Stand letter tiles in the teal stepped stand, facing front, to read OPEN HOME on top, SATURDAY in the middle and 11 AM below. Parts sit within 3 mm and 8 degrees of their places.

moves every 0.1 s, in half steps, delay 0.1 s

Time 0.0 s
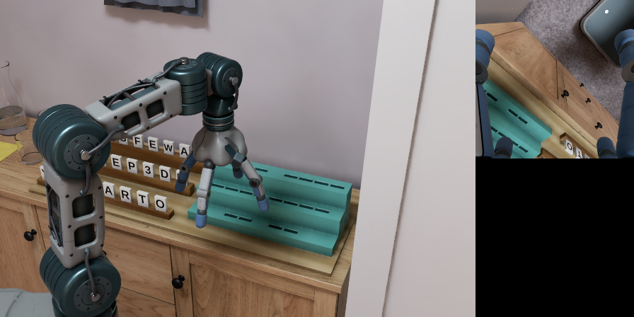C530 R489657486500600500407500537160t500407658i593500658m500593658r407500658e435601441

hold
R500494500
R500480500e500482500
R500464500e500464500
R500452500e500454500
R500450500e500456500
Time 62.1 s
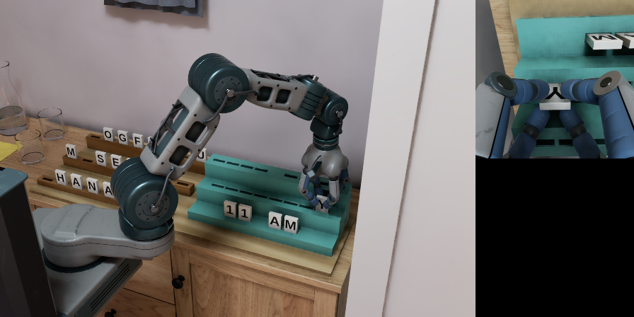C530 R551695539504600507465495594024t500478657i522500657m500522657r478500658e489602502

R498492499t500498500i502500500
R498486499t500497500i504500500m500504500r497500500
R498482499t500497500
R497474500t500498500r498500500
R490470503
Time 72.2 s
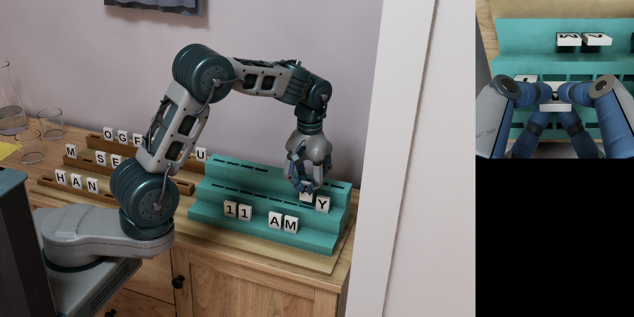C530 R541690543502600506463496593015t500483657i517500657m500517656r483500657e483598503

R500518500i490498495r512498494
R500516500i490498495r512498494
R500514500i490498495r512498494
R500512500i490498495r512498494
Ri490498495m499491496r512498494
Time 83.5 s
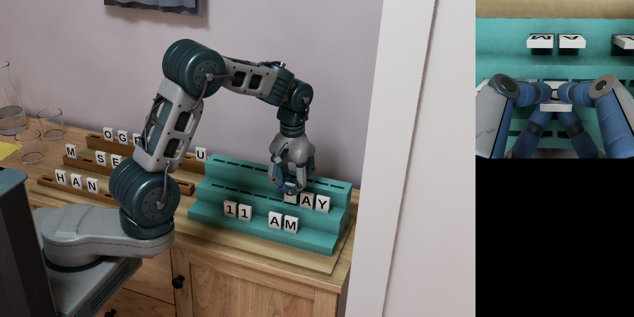C530 R531693547503600505462496592016t500483656i517500656m500517656r483500657e478596504

R500512500i490498495r511498494
R500508500i490498495r511498495
Ri490498495r511498495
Ri490498495r511498495
Ri490498495r511498495
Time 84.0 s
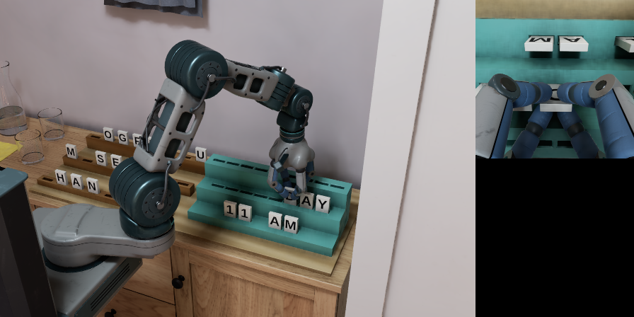C530 R531695547503600505462496592016t500482656i517500656m500517656r483500657e478596504

Ri490498495r511498495
Rt500503498i495499497m500496498r506499497
Rt500501500i501500500m500499500r500500499
Rt500498500i502500500m500502500r498500500
Rt500497500i502500500m500503500r497500500
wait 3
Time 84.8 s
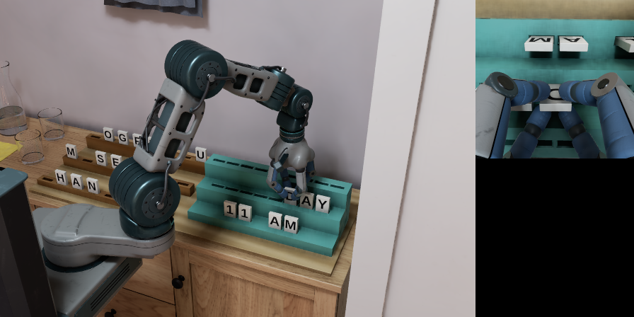C530 R531695547503600505462496592022t500479657i520500657m500520657r480500657e478596504

hold
R500496500t500499500i502500500m500502500r498500500
R500492500
R498486499t500496500i504500500m500503500r495500500
R498482499t500496501i504500501m500503501
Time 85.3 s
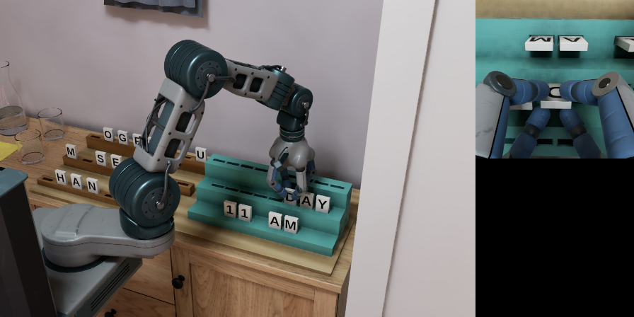C530 R531694547503600505462496592025t500478657i521500657m500522657r478500657e478596504

R496476499i504500501m500503501
R490470503
R469472506r499500500
R440484514499500502500m500501500
R415494520
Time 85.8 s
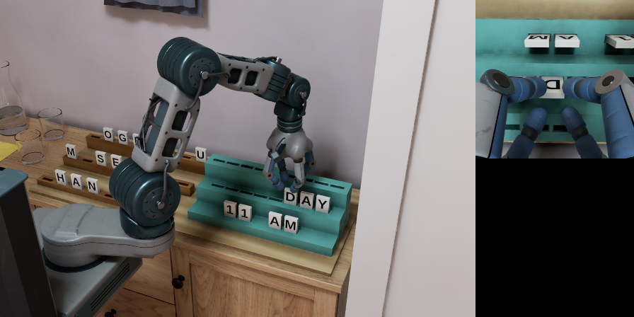C530 R527687547503600505462496592031t500475657i525500657m500525657r475500657e472593502

R400500523499500502500
R393502522499500502500e454486484
R390504523
R391506521499500502500
R392506524498500503500
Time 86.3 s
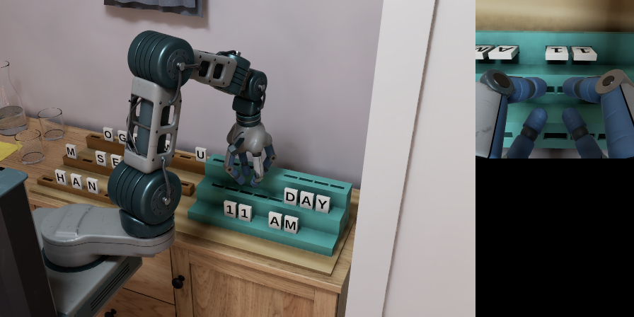C530 R499688553503600505462497592032t500475657i525500658m500526657r474500657e459588498

R393508525
R392508524
R392508524499500502500
R392508524498500503500
R392508524
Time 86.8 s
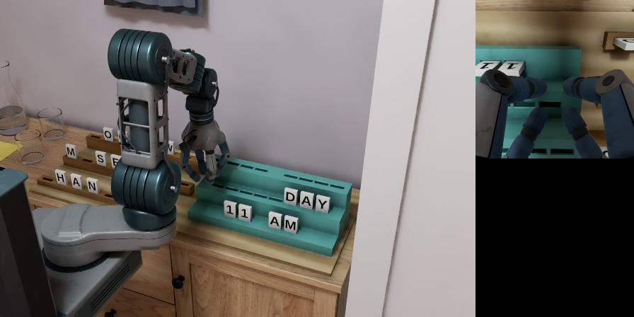C530 R471690559502600503462498593032t500475657i525500658m500526657r474500657e452587498

R393508522
R392510524499500502500
R392510524
R394512523498500503500
R397510523
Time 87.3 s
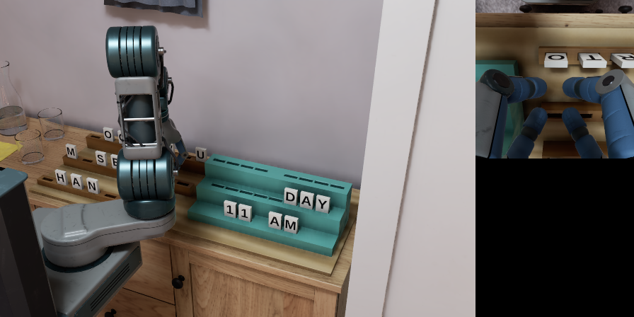C530 R442692566502600502462499593032t500475657i525500658m500526657r474500657e448587506

R407510521
R421510516499500502500
R442508512
R461506507
R476504504
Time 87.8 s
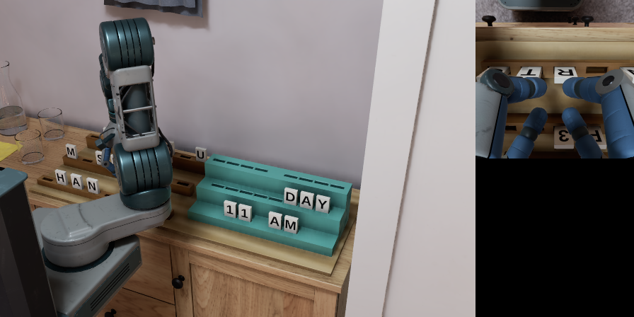C530 R421695570501600500463500593032t500475657i525500658m500526657r474500657e443587516

R492502501499500502500
hold
hold
hold
R500522500
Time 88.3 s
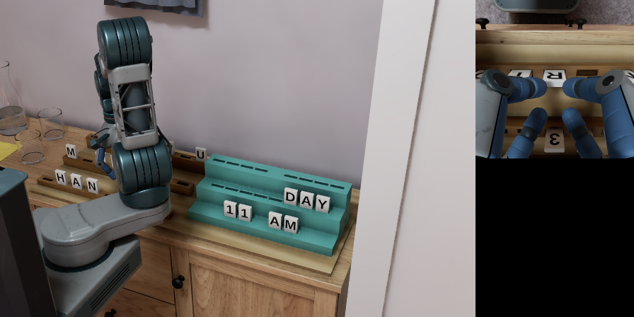C530 R419695570500600500463500593032t500475657i525500658m500526657r474500657e442587517

R500544500
R500554500
R500550500502500501500t500505500i495500500m500495500r504500500
R500538500e493512522
R502524501t500505500i495500500m500495500r504500500
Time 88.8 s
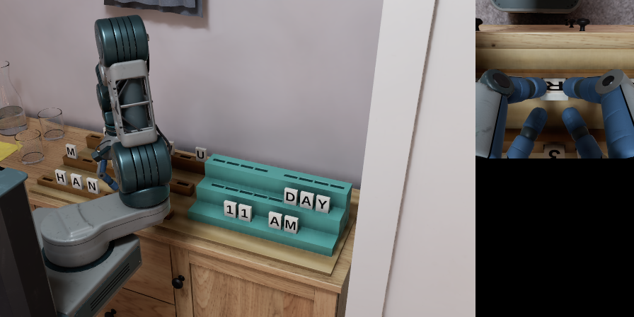C530 R419707570500600500463500593028t500477658i524500658m500524657r476500657e439589525

R501510498t500505500i495500500m500495500r504500500
Rt500505500i495500500m500495500r504500500
R500500500t500505500i495500500m500495500r504500500
Rt500501499i499500499m500499499r500500501
Rt500503498i494500497m500494497r504500498
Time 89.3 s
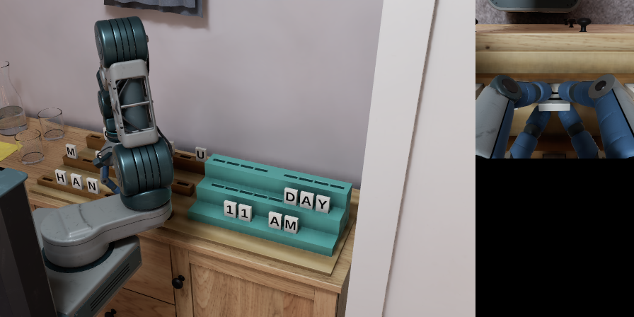C530 R419709570500600500463500593017t500483658i518500658m500519658r480500658e439590526

Rt500506496i490500494m500490494r509500495
R500494500t500508496i487500494m500487494r512500494
R500484500i488500494
R500470500
R500456500i489500495
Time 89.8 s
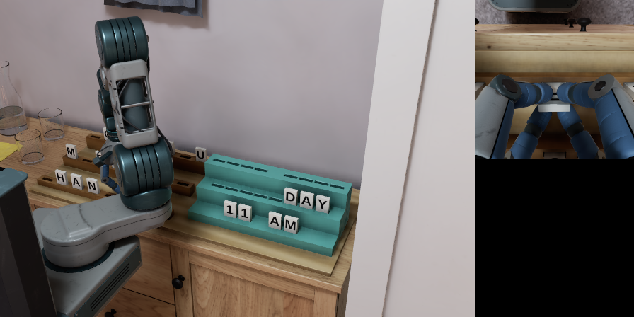C530 R419706570500600500463500593015t500484657i517500657m500517657r482500657e440589523

R500446500
R500444500
R500452500
R500464500
R500480500
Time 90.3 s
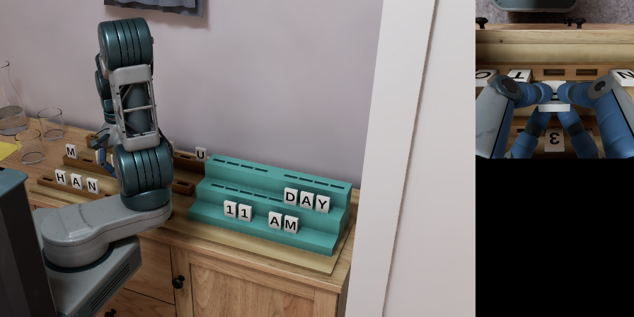C530 R419693570500600501463499593015t500484657i517500657m500517657r482500657e444587515

hold
hold
hold
R515498497
R535494495501500498500
